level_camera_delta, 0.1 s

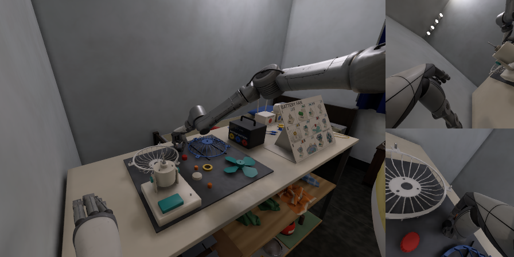R -78 481 848, 0 100 0, -88 0 48, 7, tips 16 34 134, 17 67 135, 7 48 77, -11 43 69. L -215 350 263, -60 59 55, 24 78 -58, 104, tips 9 10 133, 25 -112 135, 7 -113 135, -11 -113 131. Base. Camera 507, 0 39 92, 100 1 0

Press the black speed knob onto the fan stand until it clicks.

R500493498500500500493t505540480i508462479m500500497r500500497 L500500500m500500500 B500500500
